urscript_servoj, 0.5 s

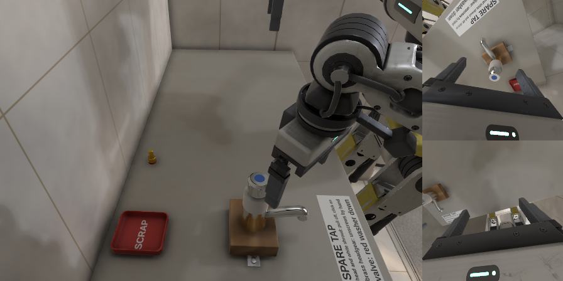R joints 118 7 -90 80 117 -98 75, 402 32 322, 0 0 -100, 0 -100 0, 110. L joints 48 83 -32 105 97 -103 -19, 366 413 204, 3 -14 -99, 66 75 -9, 110. Torso joints 437. Base. Camera 463 725 526, 9 -76 -64, -99 -12 0
servoj([2.0651, 0.1212, -1.5702, 1.4005, 2.0463, -1.7081, 1.3141]) # right
rq_move(0) # right
servoj([0.8451, 1.4529, -0.5533, 1.8391, 1.6987, -1.8001, -0.3378]) # left
rq_move(0) # left
set_torso([0.437])
set_base([0.000, 0.000, 0.0000])

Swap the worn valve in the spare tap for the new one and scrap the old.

servoj([2.0678, 0.1203, -1.5686, 1.3964, 2.0487, -1.7115, 1.3125]) # right
servoj([1.2027, 1.2688, -0.9056, 1.7496, 1.5696, -1.8722, -0.6616]) # left
set_torso([0.436])
